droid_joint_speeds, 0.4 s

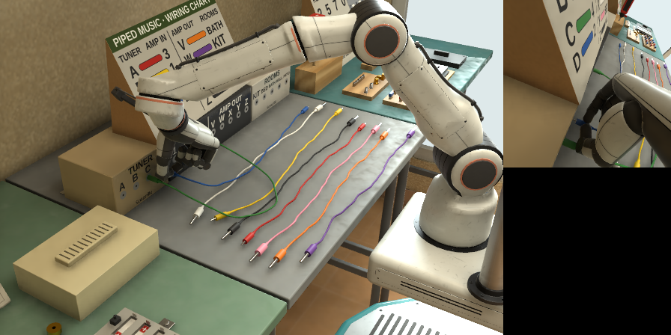R joints -36 33 79 -62 98 111, 636 253 45, 22 8 -97, -3 -100 -9, 0, tips 24 49 155, 27 74 157, 9 63 90, -14 61 80, -31 59 73. Torso joints 317. Base. Camera -146 1181 800, 45 -73 -52, -85 -53 0

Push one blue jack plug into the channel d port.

[0.00, 0.01, -0.03, -0.01, 0.01, -0.01, 1.00, 0.003, 0.026, -0.015, 0.005, -0.022, -0.017, 0.000, 0.000, 0.000, 0.000, 0.000, 0.000, -0.001, 0.000, -0.003, 0.000, 0.000, 0.000, 0.000]
